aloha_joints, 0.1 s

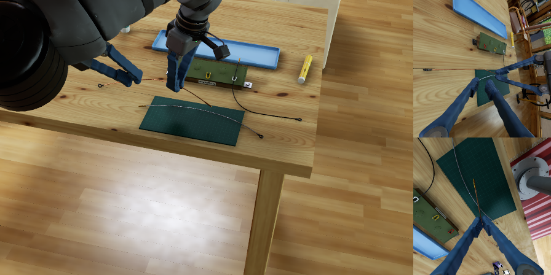R joints -55 135 17 98 140 -41 140, 523 -368 867, 8 19 -98, -91 41 0, 0. L joints 53 0 -74 88 56 -66 -93, 508 -271 882, 33 -66 -68, -32 -75 57, 16. Camera -504 -520 1582, 76 5 -64, 11 -99 5
[0.929, -0.001, -1.291, 1.536, 0.986, -1.149, -1.616, 0.13, -0.962, 2.350, 0.288, 1.717, 2.442, -0.715, 2.449, 0.00]

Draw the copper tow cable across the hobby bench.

[0.904, 0.028, -1.302, 1.624, 0.878, -1.159, -1.574, 0.13, -0.964, 2.349, 0.290, 1.716, 2.441, -0.717, 2.450, 0.00]
